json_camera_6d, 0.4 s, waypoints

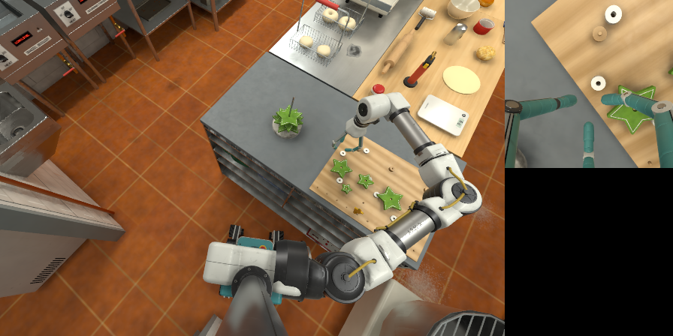R 411 -102 1051, 0 36 93, -21 91 -35, 40, tips 0 -26 199, 23 13 199, -23 13 199. Base. Camera 1026, -1 -36 -93
{"arm": {"position": [0.411, -0.102, 1.051], "rotation": [0.977, 0.197, -0.078, -0.212, 0.911, -0.354], "gripper": 0.040, "thumb": [0.000, -0.026, 0.199], "index": [0.023, 0.013, 0.199], "middle": [-0.023, 0.013, 0.199]}, "base": [0.000, 0.000, 0.000]}

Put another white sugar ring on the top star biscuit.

{"arm": {"position": [0.439, -0.083, 1.073], "rotation": [0.988, 0.145, -0.058, -0.156, 0.921, -0.357], "gripper": 0.034, "thumb": [0.000, -0.024, 0.200], "index": [0.021, 0.012, 0.200], "middle": [-0.021, 0.012, 0.200]}, "base": [0.000, 0.000, 0.000]}
